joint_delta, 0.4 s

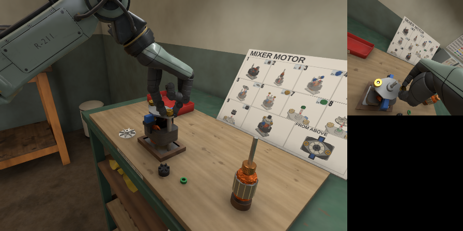R joints -8 15 107 -4 -85 5, 648 82 155, -1 -1 -100, 100 2 -1, 3, tips 21 40 148, 21 72 150, 8 52 83, -13 49 73. Torso joints 726. Camera 524 -346 350, 27 86 -43, 96 -29 2

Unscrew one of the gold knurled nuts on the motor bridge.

R583539442748466144497t501522492i504477491m500501494r500502495
